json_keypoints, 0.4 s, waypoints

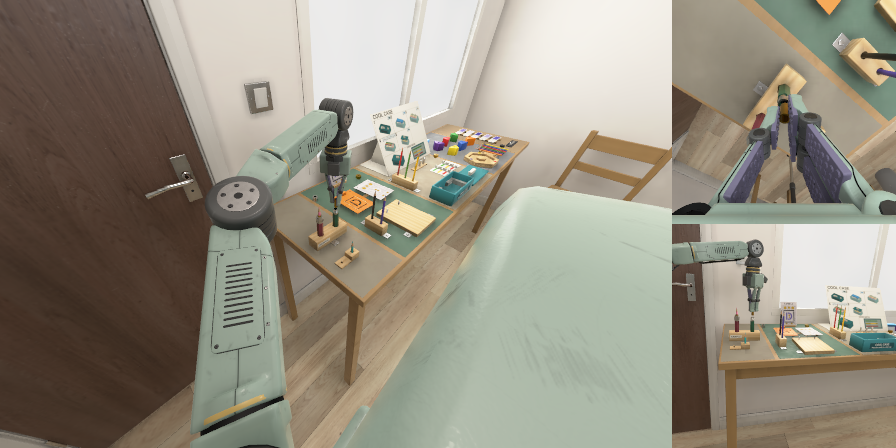R 627 -526 153, 0 0 -100, -83 -55 0, 9. Base. Camera 213 -64 552, 52 -58 -63, -75 -67 0
{"arm": {"points": [626.6, -526.1, 272.5, 639.1, -518.2, 152.6, 615.2, -533.9, 152.5]}, "base": [0.0, 0.0, 0.000]}

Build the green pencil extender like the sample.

{"arm": {"points": [627.4, -525.2, 260.4, 636.4, -519.8, 140.4, 619.7, -530.8, 140.3]}}
